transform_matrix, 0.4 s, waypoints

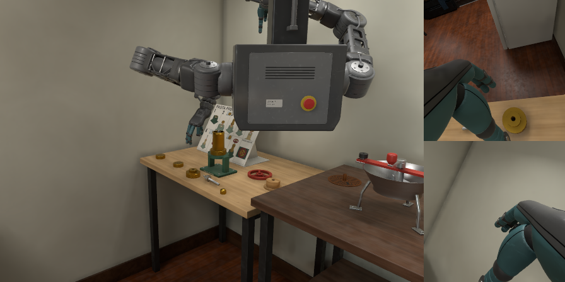R 517 14 694, 52 1 -85, 84 -19 51, 96, tips 15 -12 123, 21 106 124, 4 106 125, -13 107 122. L 393 318 190, 25 7 -97, 86 -48 18, 93, tips 15 7 125, 23 -101 125, 7 -100 126, -10 -40 66. Base. Camera -1128 220 564, 97 1 -25, 1 -100 0
right matrix: 0.157 0.840 0.520 0.517 0.982 -0.189 0.008 0.014 0.105 0.509 -0.854 0.694; gripper: 0.096; thumb: 0.015 -0.012 0.123; index: 0.021 0.106 0.124; middle: 0.004 0.106 0.125; ring: -0.013 0.107 0.122
left matrix: 0.455 0.856 0.245 0.393 0.873 -0.484 0.067 0.318 0.176 0.184 -0.967 0.190; gripper: 0.093; thumb: 0.015 0.007 0.125; index: 0.023 -0.101 0.125; middle: 0.007 -0.100 0.126; ring: -0.010 -0.040 0.066
base: 0.000 0.000 0.000

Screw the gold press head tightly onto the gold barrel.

right matrix: 0.158 0.840 0.520 0.517 0.982 -0.189 0.008 0.014 0.105 0.509 -0.854 0.694
left matrix: 0.104 0.993 0.048 0.389 0.994 -0.105 0.022 0.327 0.027 0.046 -0.999 0.119; thumb: 0.015 0.007 0.124; index: 0.023 -0.100 0.125; middle: 0.006 -0.100 0.126
